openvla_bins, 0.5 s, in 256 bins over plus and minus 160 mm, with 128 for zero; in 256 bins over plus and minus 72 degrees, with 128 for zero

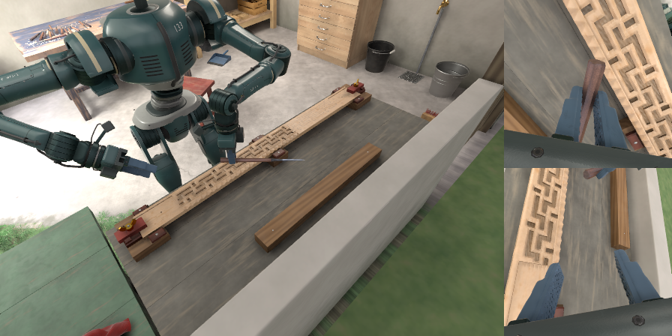R -291 9 767, 82 30 50, 56 -22 -80, 57. L -63 -33 876, 6 68 73, 4 -73 68, 14. Base. Camera 1576, -6 -69 -73

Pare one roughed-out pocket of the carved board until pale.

179 119 150 120 134 95 126 114 108 137 130 147 149 1 128 128 128
